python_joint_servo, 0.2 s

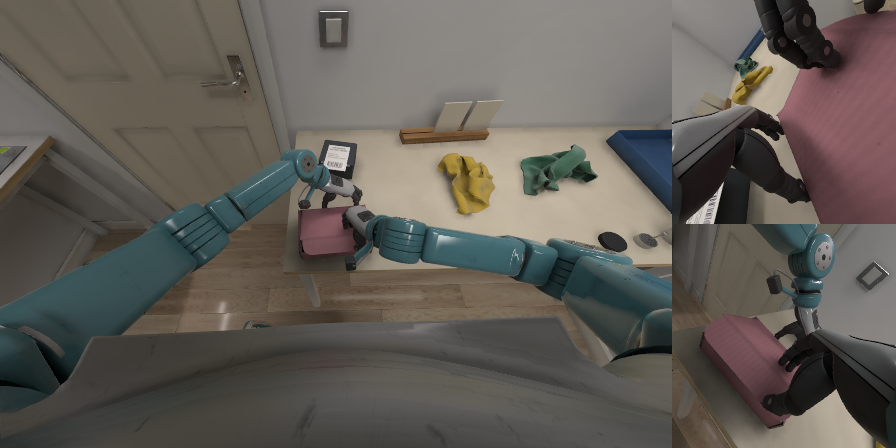R joints 41 35 -76 125 8 -76 69, 374 -57 107, 4 9 -99, 96 28 7, 50, tips 15 14 124, 21 80 125, 4 79 125. L joints 53 2 -59 50 69 -54 -56, 520 -34 41, 8 1 -100, -12 99 0, 85, tips 15 3 124, 21 -96 125, 4 -97 126. Torso joints 387. Base. Camera 110 -3 626, 50 -2 -86, -4 -100 0
right.servo_j([0.708, 0.611, -1.330, 2.178, 0.143, -1.333, 1.199])
right.gripper.move(0.050)
right.move_thumb(0.015, 0.014, 0.124)
right.move_index(0.021, 0.080, 0.125)
right.move_middle(0.004, 0.079, 0.125)
left.servo_j([0.925, 0.038, -1.030, 0.865, 1.202, -0.937, -0.980])
left.gripper.move(0.085)
left.move_thumb(0.015, 0.003, 0.124)
left.move_index(0.021, -0.096, 0.125)
left.move_middle(0.004, -0.097, 0.126)
torso.move(0.387)
base.move(0.000, 0.000, 0.000)

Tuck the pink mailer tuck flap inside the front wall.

right.servo_j([0.650, 0.616, -1.352, 2.185, -0.013, -1.305, 1.254])
right.move_thumb(0.015, 0.015, 0.124)
right.move_index(0.021, 0.079, 0.125)
left.servo_j([0.925, 0.036, -1.029, 0.861, 1.203, -0.936, -0.983])
